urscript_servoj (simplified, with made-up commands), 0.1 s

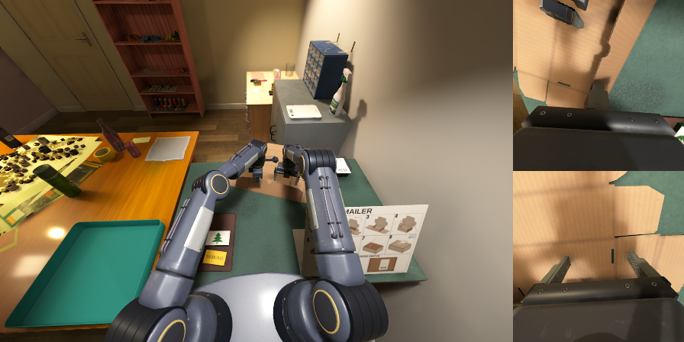R joints -2 74 -20 50 -1 55 18, 645 -238 15, 1 0 -100, -36 -93 0, 110. L joints -19 91 23 24 -43 77 -61, 632 -75 59, 0 0 -100, -100 10 0, 0. Torso joints 519. Base. Head -6 48. Camera 50 -9 781, 67 -7 -74, -10 -99 0
right: servoj([-0.0388, 1.2846, -0.3540, 0.8776, -0.0176, 0.9650, 0.3183])
right: rq_move(1)
left: servoj([-0.3262, 1.5888, 0.4036, 0.4241, -0.7535, 1.3520, -1.0656])
left: rq_move(255)
set_torso([0.519])
set_base([0.000, 0.000, 0.0000])
set_head([-0.1044, 0.8366])

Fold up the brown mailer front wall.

right: servoj([-0.0405, 1.3031, -0.3603, 0.8705, -0.0253, 0.9648, 0.3196])
right: rq_move(0)
left: servoj([-0.3291, 1.6022, 0.4029, 0.4029, -0.7546, 1.3527, -1.0725])
left: rq_move(254)
set_torso([0.518])
set_head([-0.1015, 0.8366])
